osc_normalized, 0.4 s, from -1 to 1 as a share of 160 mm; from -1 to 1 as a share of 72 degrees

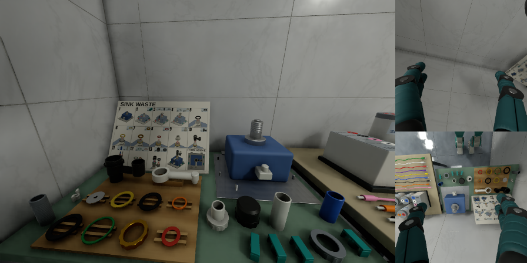R 427 -101 564, 0 0 -100, 0 100 0, 126, tips 0 -75 146, 12 74 147, -12 74 147. L 357 34 901, 91 40 -9, 0 -22 -97, 126, tips 0 75 145, 12 -74 147, -12 -74 147. Base. Head 5 18. Camera 198 8 300, 95 8 -30, 8 -100 0

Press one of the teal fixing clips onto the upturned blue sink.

[-0.069, -0.079, -0.283, 0.012, -0.017, 0.093, -0.62, 0.000, 0.096, -0.003, 0.000, -0.098, -0.003, 0.000, -0.098, -0.003, 0.000, 0.000, 0.000, 0.000, 0.000, 0.000, -1.00, 0.000, 0.000, 0.000, 0.000, 0.000, 0.000, 0.000, 0.000, 0.000, 0.000, 0.000, 0.000, 0.000, 0.000]
